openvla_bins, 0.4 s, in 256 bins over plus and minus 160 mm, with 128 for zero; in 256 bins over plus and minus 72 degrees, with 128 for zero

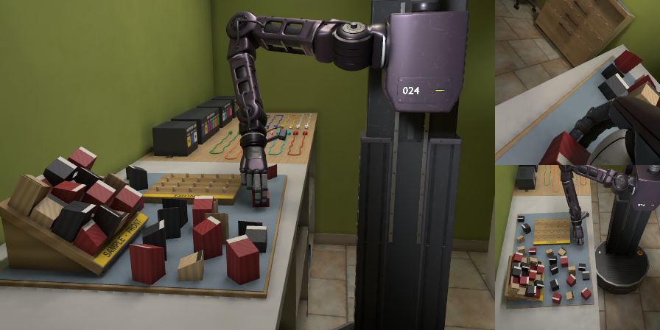R 31 73 1132, 2 97 26, 2 26 -97, 40, tips 12 13 104, 20 65 105, 5 66 105, -8 34 55, -18 33 50. Base. Camera 393, -2 -97 -25

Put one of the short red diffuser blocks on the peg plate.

125 126 129 128 128 128 69 129 137 127 128 124 128 128 124 127 128 128 127 128 128 127 128 128 128
